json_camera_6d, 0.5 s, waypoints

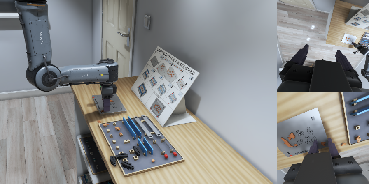R -159 72 1243, -7 89 44, 22 45 -87, 35. L -216 -612 1456, -8 89 44, 40 43 -81, 94. Base. Camera 665, 8 -89 -44
{"right": {"position": [-0.159, 0.072, 1.243], "rotation": [0.973, -0.032, 0.227, 0.217, 0.448, -0.867], "gripper": 0.035}, "left": {"position": [-0.216, -0.612, 1.456], "rotation": [0.912, -0.117, 0.392, 0.402, 0.432, -0.807], "gripper": 0.094}, "base": [0.000, 0.000, 0.000]}

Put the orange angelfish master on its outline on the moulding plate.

{"right": {"position": [-0.162, 0.060, 1.236], "rotation": [0.970, -0.037, 0.242, 0.233, 0.443, -0.866], "gripper": 0.035}, "left": {"position": [-0.216, -0.612, 1.456], "rotation": [0.912, -0.117, 0.392, 0.402, 0.432, -0.807], "gripper": 0.094}, "base": [0.000, 0.000, 0.000]}
